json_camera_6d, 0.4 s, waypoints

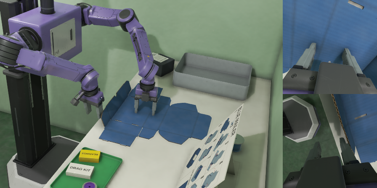R -205 82 1545, 4 74 67, 88 30 -38, 50. L 17 78 1635, -7 86 50, -99 -13 10, 70. Base. Camera 1670, 7 -86 -51
{"right": {"position": [-0.205, 0.082, 1.545], "rotation": [0.479, -0.607, 0.635, 0.877, 0.297, -0.377], "gripper": 0.050}, "left": {"position": [0.017, 0.078, 1.635], "rotation": [-0.152, 0.490, -0.859, -0.986, -0.133, 0.099], "gripper": 0.070}, "base": [0.000, 0.000, 0.000]}

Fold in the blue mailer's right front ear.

{"right": {"position": [-0.152, 0.110, 1.537], "rotation": [0.317, -0.656, 0.685, 0.948, 0.211, -0.236], "gripper": 0.050}, "left": {"position": [0.015, 0.089, 1.641], "rotation": [-0.156, 0.491, -0.857, -0.986, -0.135, 0.102], "gripper": 0.070}, "base": [0.000, 0.000, 0.000]}
